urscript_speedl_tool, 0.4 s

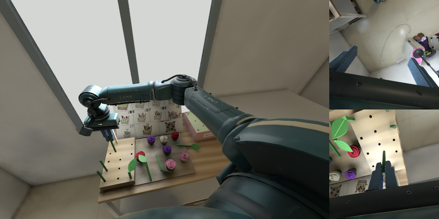R -238 404 328, -1 100 0, -99 -1 -14, 7. L -413 235 -88, 1 100 0, -44 1 -90, 110. Base. Head -36 37. Camera 594, 0 60 80, 100 0 0

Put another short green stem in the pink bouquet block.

speedl(in_tool([-0.102, -0.214, -0.031, 0.01, 0.01, 0.57]), a=5) # right
rq_move(255) # right
speedl(in_tool([0.000, 0.000, 0.000, 0.00, 0.00, 0.00]), a=5) # left
rq_move(0) # left
set_base([0.000, 0.000, 0.000])
set_head([0.00, 0.00])
